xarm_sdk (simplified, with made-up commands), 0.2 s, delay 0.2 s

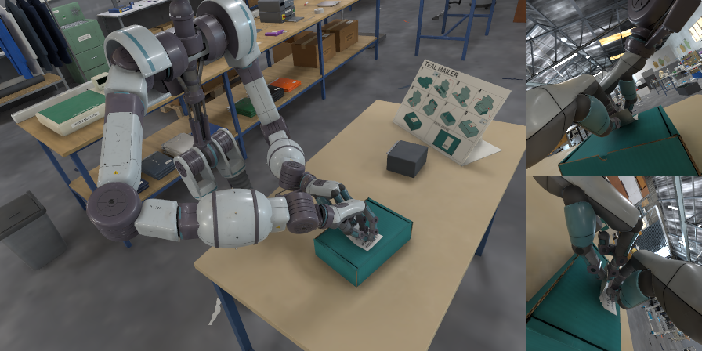R 716 -48 899, 43 19 -88, 18 94 29, 0, tips 20 56 151, 33 63 154, 6 63 154. L 658 -32 916, 76 -8 -64, -65 -7 -76, 0, tips 22 -49 152, 25 -65 155, 9 -56 79. Base. Camera 1048 -662 1673, -61 52 -60, 73 67 -17
right.set_servo_cartesian([715.9, -47.9, 898.9, 161.8, 21.5, 162.5])
right.set_gripper_position(0)
right.move_thumb(20.3, 55.7, 151.3)
right.move_index(33.4, 62.9, 154.4)
right.move_middle(6.1, 62.9, 154.0)
left.set_servo_cartesian([658.0, -31.8, 916.1, -130.3, -5.9, -90.8])
left.set_gripper_position(0)
left.move_thumb(22.4, -49.4, 152.1)
left.move_index(25.0, -64.7, 154.9)
left.move_middle(8.7, -55.8, 79.1)
base.move(0.0, 0.0, 0.0)

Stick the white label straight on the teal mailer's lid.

right.set_servo_cartesian([711.9, -50.4, 882.5, 163.6, 20.9, 163.3])
right.set_gripper_position(1)
right.move_thumb(24.5, 78.1, 141.0)
right.move_index(28.7, 46.1, 146.0)
right.move_middle(6.8, 54.3, 149.3)
left.set_servo_cartesian([660.9, -30.9, 916.6, -130.2, -5.9, -90.7])
left.move_thumb(22.5, -48.3, 152.1)
left.move_index(25.0, -65.6, 154.8)
left.move_middle(8.7, -55.8, 79.6)
base.move(-0.1, 0.0, 0.0)
